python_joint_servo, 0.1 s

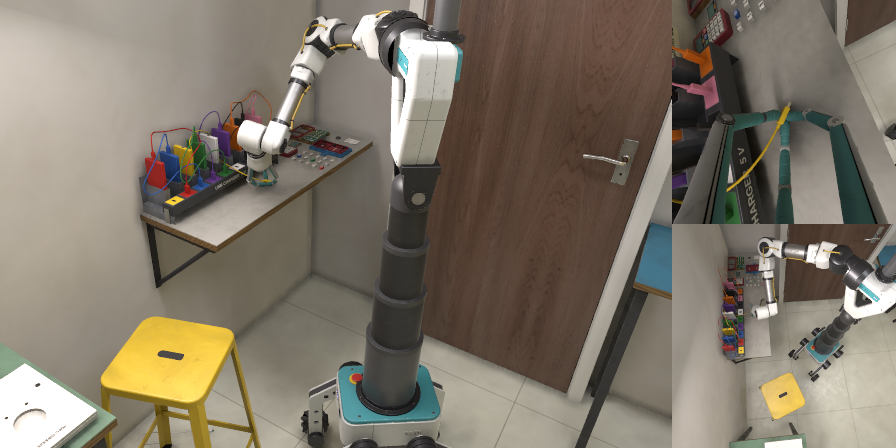R joints 68 66 -121 108 46 -81 -26, 367 -545 836, -11 -57 -82, -2 82 -57, 6, tips 0 -12 199, 6 6 199, -7 6 199. Torso joints 513. Base. Camera 324 1204 1737, -10 -85 -52, -100 9 4
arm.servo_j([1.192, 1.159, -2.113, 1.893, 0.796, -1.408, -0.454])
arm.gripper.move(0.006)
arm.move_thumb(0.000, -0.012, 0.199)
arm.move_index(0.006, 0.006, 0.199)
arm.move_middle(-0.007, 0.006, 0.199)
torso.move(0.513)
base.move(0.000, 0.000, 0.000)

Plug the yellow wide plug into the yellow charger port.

arm.servo_j([1.192, 1.158, -2.113, 1.893, 0.797, -1.408, -0.455])
arm.gripper.move(0.014)
arm.move_thumb(0.000, 0.009, 0.191)
arm.move_index(-0.015, -0.009, 0.188)
arm.move_middle(0.014, -0.008, 0.188)
